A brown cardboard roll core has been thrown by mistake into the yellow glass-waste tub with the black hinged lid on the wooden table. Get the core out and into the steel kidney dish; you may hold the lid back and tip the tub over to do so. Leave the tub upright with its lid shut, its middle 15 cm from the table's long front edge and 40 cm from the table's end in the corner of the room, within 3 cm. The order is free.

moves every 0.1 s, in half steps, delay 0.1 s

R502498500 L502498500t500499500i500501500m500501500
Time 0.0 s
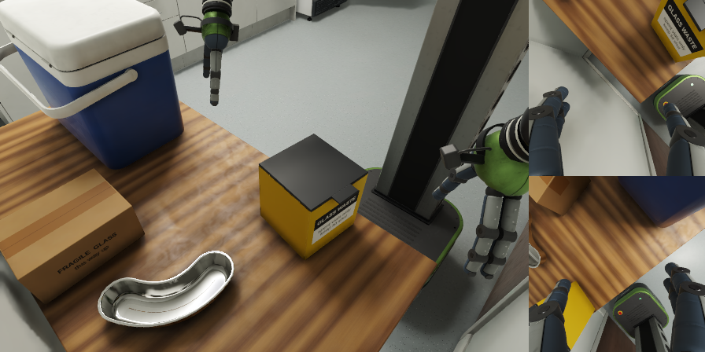C546 R470606416484597484483513598126t500425646i512574647m488574647e555546477 L570606319483598485504515599126t500575645i512426647m488426647e631540378

L497500505503496505500t500491500i500509500m500509500
L489504512510492511500t500488500i500512500m500512500
L480508522518486519500t500489500i500511500m500511500
L474510529525482525500t500489500i500511500m500511500
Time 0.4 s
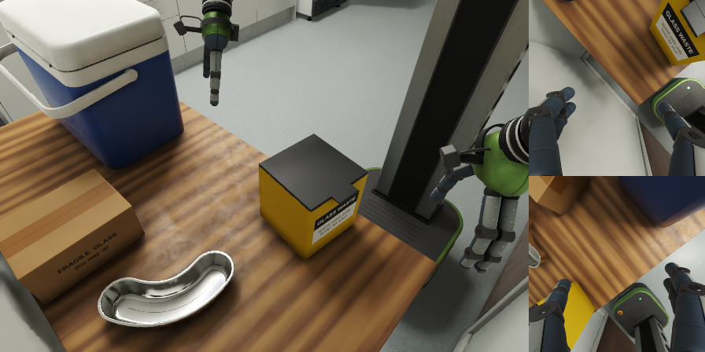C546 R470606416484597484483513598126t500425646i512574647m488574647e555546477 L568607321479597489500511599109t500564646i512438647m488438647e631540378

L469512531528478528500t500489500i500511500m500511500
L467514533529478530500t500489500i500511500m500511500
L466516537529478530500t500489500i500511500m500511500
L465518539529478530500t500489500i500511500m500511500
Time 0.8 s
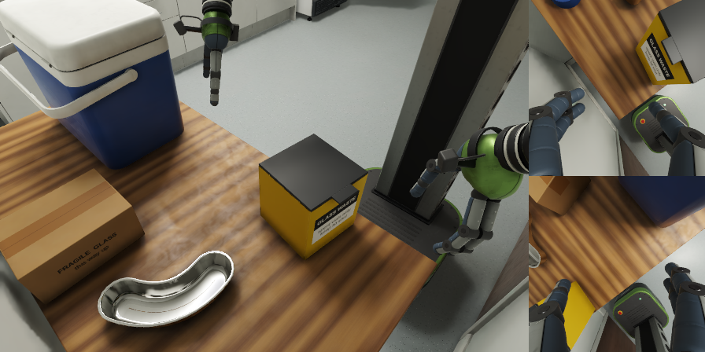C546 R470606416484597484483513598126t500425646i512574647m488574647e555546477 L562609327464593502487492599083t500551646i512450647m488450647e633541378

L465518541529478530500t500489500i500511500m500511500
L463520540529478532500t500494500i500505500m500505500
L460522544527478532500i500503500m500503500
L458524545527476532500t500494499i500505499m500505499
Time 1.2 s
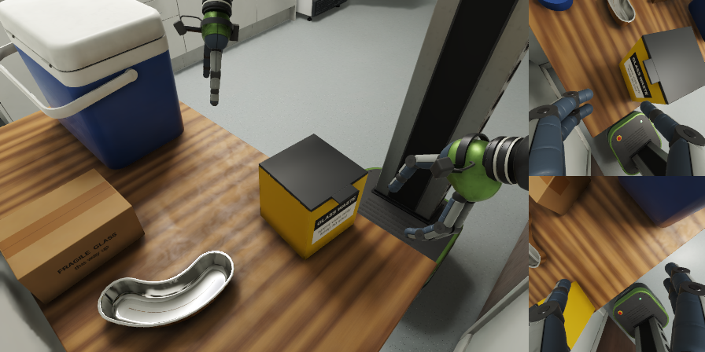C546 R470606416484597484483513598126t500425646i512574647m488574647e555546477 L555613334447584512477472593065t500542646i512459647m488459647e634541378

L452526550527478532500t500486498i500511499m500511499
L449528553527478532500t500496500i500503500m500503500
L449526553524482529500t500504500i500497500m500497500
L452526550519484523500
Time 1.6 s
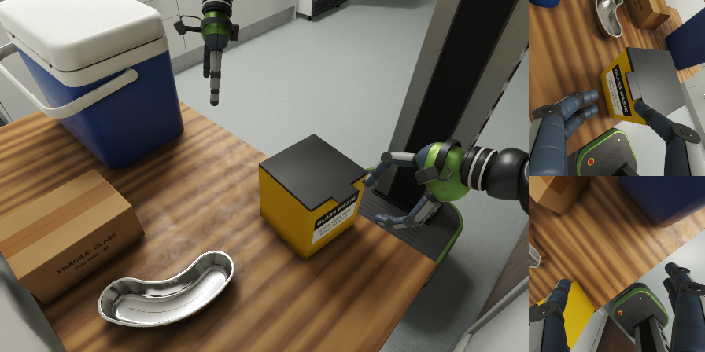C546 R470606416484597484483513598126t500425646i512574647m488574647e555546477 L546618343431570517473453584054t500535645i512464646m488464646e632540378

L463518538513488516500t500505500
L480510522
L494502509503498505500
hold
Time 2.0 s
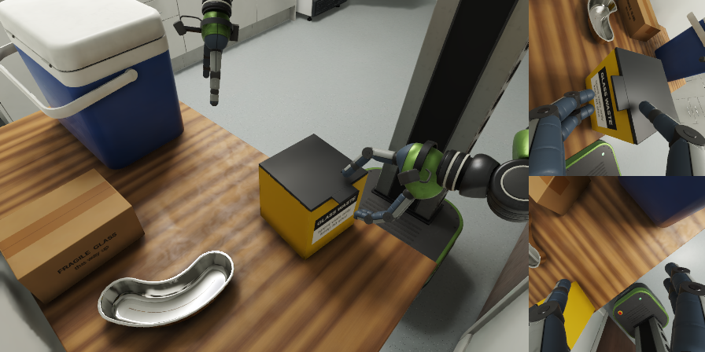C546 R470606416484597484483513598126t500425646i512574647m488574647e555546477 L541620347426565517472446579062t500540645i512461646m488461646e629539377

hold
hold
Rt500505500i500495500m500495500 L488496514
Rt500512500i500488500m500488500 L473496524
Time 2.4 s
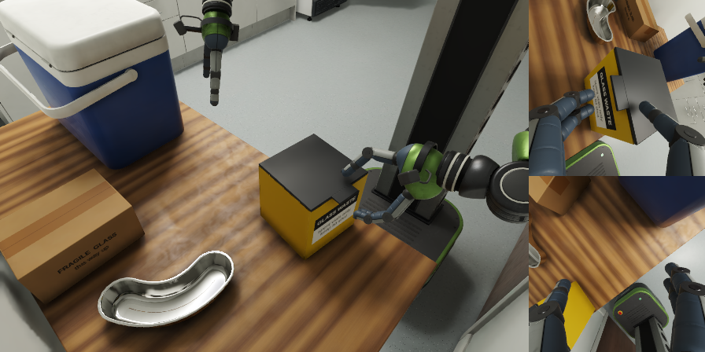C546 R470606416484597484483513598126t500426646i512572647m488572647e555546477 L540620348425564518472446579062t500540645i512461646m488461646e629539377

Ri500489500m500489500 L465494532
Rt500511499i500490499m500490499 L465490530500502500500
Rt500511499i500490499m500490499 L478478521
Rt500511500i500489500m500489500 L491464510
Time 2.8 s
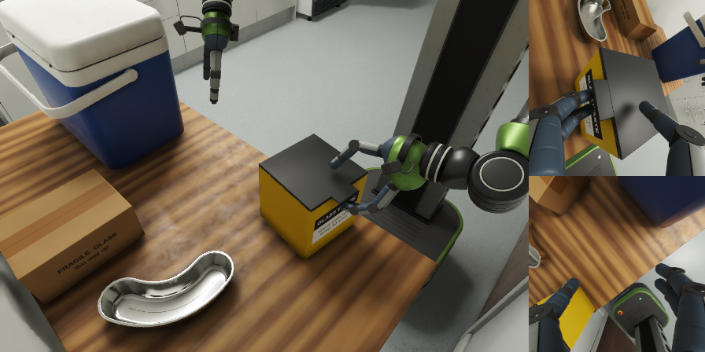C546 R470606416484597484483513598095t500443645i512556646m488556646e555546477 L534618353426564518473446579062t500540645i512461646m488461646e627540379

Rt500512500i500488500m500488500 L501456502500500500500
Rt500513500i500487500m500487500 L501450502
Rt500512500i500488500m500488500 L499444506498500500500
Rt500512500i500488500m500488500 L495438513
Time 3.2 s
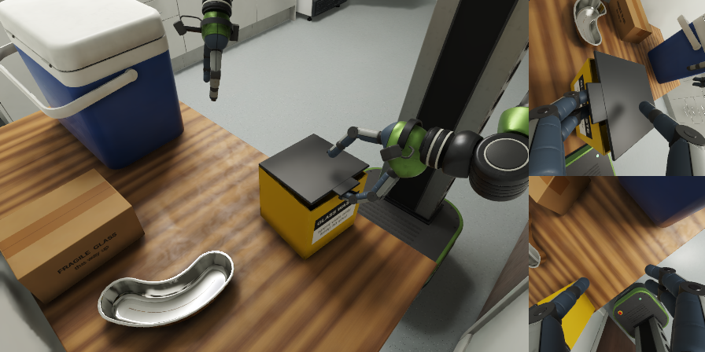C546 R470606416484597484483513598069t500456645i512543646m488543646e555546477 L534611353426565518472446580062t500540645i512461646m488461646e632543385

Rt500504500i500497500m500497500 L486430523497500497500
Rt500511498i500491499m500491499 L475426533493500496500
Rt500502500i500499500m500499500 L466424545491498494500i500501501
Rt500511498i500491499m500491499 L459422558489498493500
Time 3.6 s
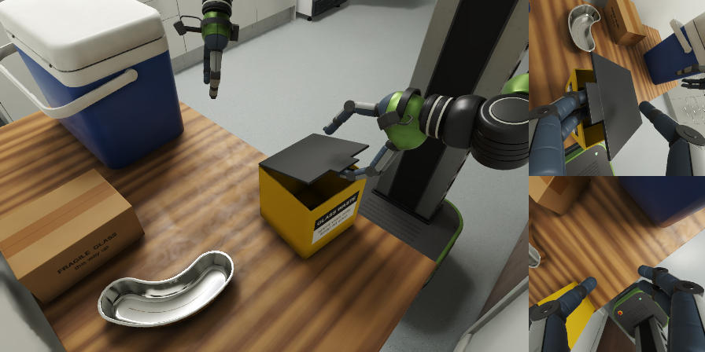C546 R470606416484597484483513598051t500466645i512535646m488535646e555546477 L530599358428567515471450581062t500540645i512460646m488461646e636545392

Rt500499501i500499501m500499501 L450426566489498493500
Rt500498501 L447430571489500493500i500502500
L442438574489500493500
Ri500501500m500501500 L441448578489498493500
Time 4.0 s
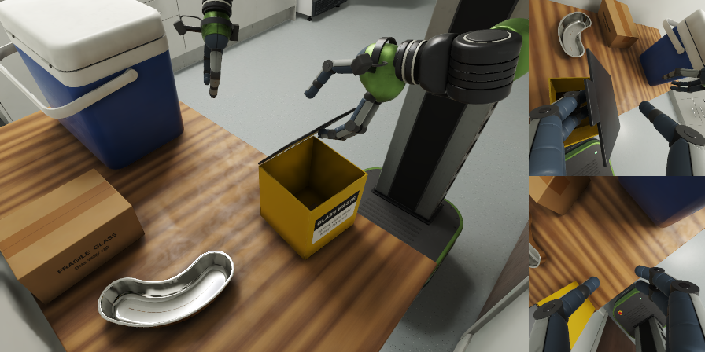C546 R470606416484597484483513598051t500466646i512533647m488533647e555546477 L521587369431572510468457584062t500540645i512461647m488461646e637546397

L438460581489498493500
R501498496 L438472581489498493500
R502500469502500499500 L443484578489500495500i500500499
R501500438507500498500 L450494568491500496500
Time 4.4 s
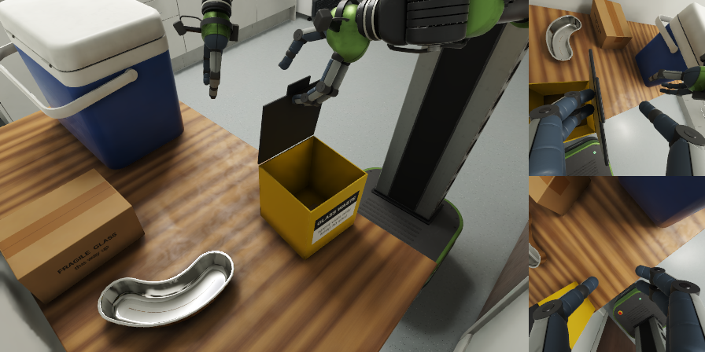C546 R470606415484597484483513598051t500465646i512534647m488534647e554546476 L511582383434575504465464587062t500540645i512461647m488461646e633546400

R504500404511500497500 L468498544493500496500
R505500382514500495500 L491498518
R511498369516500496500 L524492502498502501500
R516496364516498496500 L553484495497504503500
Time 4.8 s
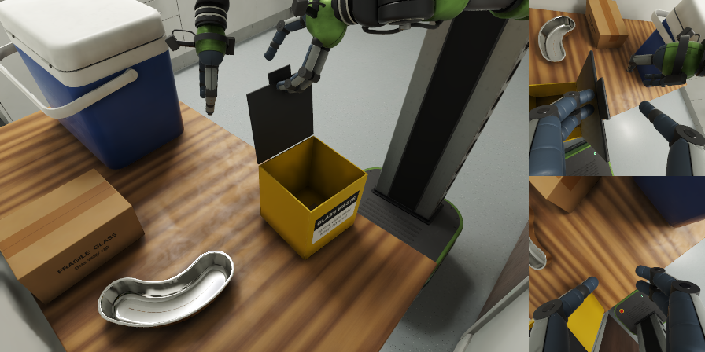C546 R470607397487599492483506598051t500465646i512534647m488534647e546542466 L507581388436576502465468588062t500540645i512461646m488461646e631545401

R524492366515498498500 L585480489494508507500
R530490367515498500500 L606476481494510509500
R539490370513498499500 L620480473492512508500
R549490372512498501500 L627486464492512508500
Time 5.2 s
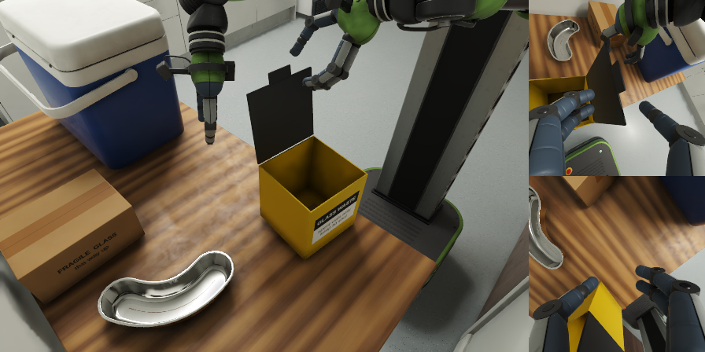C546 R473606374488599501482497598051t500465646i512534647m488534647e538534450 L523578385432574503470470591062t500540645i512461646m488461646e645548405

R565492382514498503500 L627496456490512508500
R582494395513496505500 L626502451490510508500
R602496423511496505500 L619506452490508506500
R619498454509496506500 L615508453491504502500
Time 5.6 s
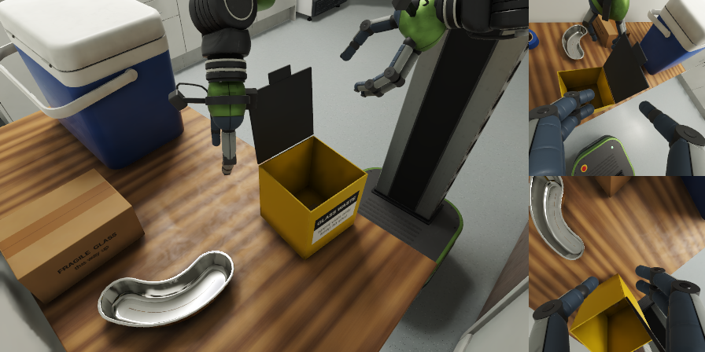C546 R486605355486599509480488597051t500465646i512534647m488534647e539527436 L544578377429571503478474594062t500540645i512461646m488461646e657548411

R628502491506496508500 L599510461494502500500
R628506522504494509500 L580508469
R621510545 L548506481
R609512559500496506500 L523502491498500500500
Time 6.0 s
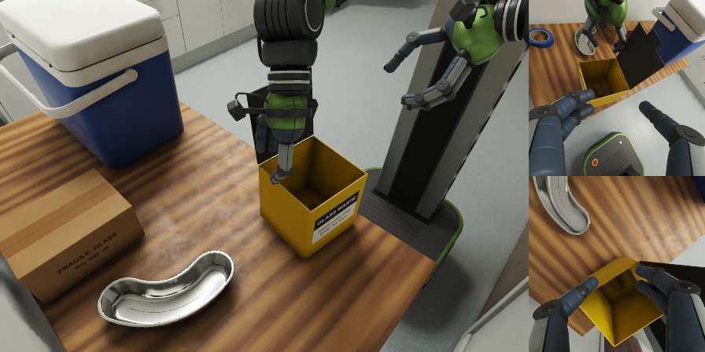C546 R508606355481598512478484596051t500465646i512534647m488534647e553536443 L559579371429570502479476595062t500540645i512461646m488461646e661548417

R591512558
R569510553499496504500
R543504536
hold
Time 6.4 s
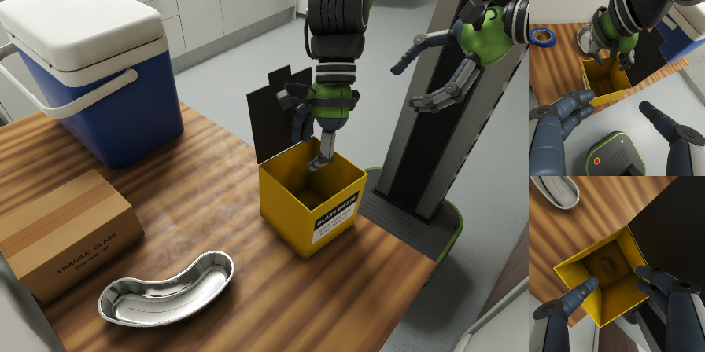C546 R521608364478597511477484596051t500465646i512534647m488534647e561543455 L560579370429570501479477595062t500540645i512461646m488461646e661548417

hold
hold
hold
hold
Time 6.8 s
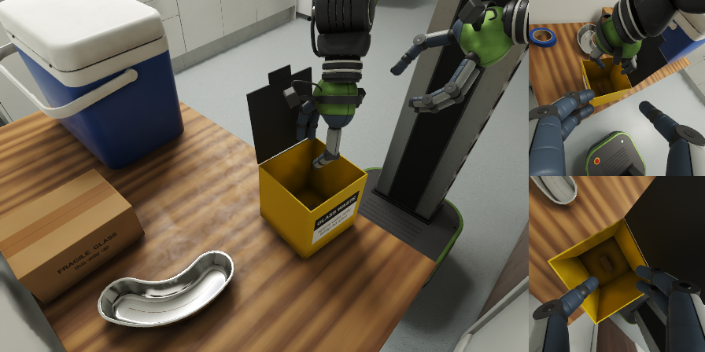C546 R522608365479597511477484596051t500465646i512534647m488534647e562543456 L560579370429570501479477595062t500540645i512461646m488461646e661548417

hold
R501498502 L503498505
hold
R503498503
R501498502
